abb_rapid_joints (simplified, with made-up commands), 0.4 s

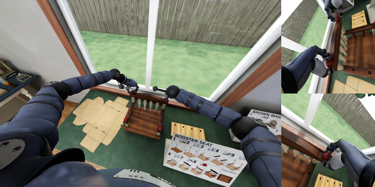R joints 62 22 -82 86 29 -73 74, 607 -61 296, 0 -1 -100, 100 -8 0, 30, tips 15 25 125, 24 69 125, 6 69 125, -10 43 56, -22 42 51. L joints 66 44 -82 75 97 -44 -37, 612 212 295, 0 1 -100, -56 83 1, 30, tips 15 -24 124, 24 -69 125, 6 -69 125, -10 -42 58, -21 -41 53. Torso joints 929. Base. Head 14 49. Camera 125 19 877, 63 16 -76, 25 -97 0
T_ROB_R: MoveAbsJ [61.8,22.4,-81.9,86.3,28.6,-73.4,74.4], v10, fine, tool0;
T_ROB_R: g_MoveTo 29.5;
T_ROB_R: Set_thumb [14.6,24.7,124.8];
T_ROB_R: Set_index [23.8,69.5,125.1];
T_ROB_R: Set_middle [5.9,69.0,124.9];
T_ROB_R: Set_ring [-10.0,42.6,55.9];
T_ROB_R: Set_little [-21.8,41.8,51.1];
T_ROB_L: MoveAbsJ [65.5,44.4,-82.3,74.6,96.7,-44.1,-36.6], v10, fine, tool0;
T_ROB_L: g_MoveTo 29.9;
T_ROB_L: Set_thumb [15.0,-24.0,124.4];
T_ROB_L: Set_index [24.0,-68.8,125.0];
T_ROB_L: Set_middle [6.1,-69.1,125.1];
T_ROB_L: Set_ring [-9.9,-42.2,57.9];
T_ROB_L: Set_little [-21.2,-41.5,52.6];
Set_torso [929.3];
Set_base [0.0,0.0,0.0];
Set_head [14.4,49.3];

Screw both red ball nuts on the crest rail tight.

T_ROB_R: MoveAbsJ [66.5,29.2,-87.3,86.0,45.9,-49.7,41.6], v80, fine, tool0;
T_ROB_R: g_MoveTo 30.7;
T_ROB_R: Set_thumb [14.6,23.8,124.8];
T_ROB_R: Set_index [23.8,70.1,125.1];
T_ROB_R: Set_middle [6.0,69.5,124.9];
T_ROB_R: Set_ring [-10.0,40.3,62.2];
T_ROB_R: Set_little [-21.3,40.0,56.2];
T_ROB_L: MoveAbsJ [67.3,47.2,-88.2,86.7,62.0,-39.3,21.5], v150, fine, tool0;
T_ROB_L: g_MoveTo 30.9;
T_ROB_L: Set_thumb [15.1,-23.4,124.4];
T_ROB_L: Set_index [24.0,-69.8,125.0];
T_ROB_L: Set_middle [6.1,-69.3,125.1];
T_ROB_L: Set_ring [-9.9,-40.6,61.1];
T_ROB_L: Set_little [-20.4,-38.5,56.0];
Set_head [14.5,49.3];
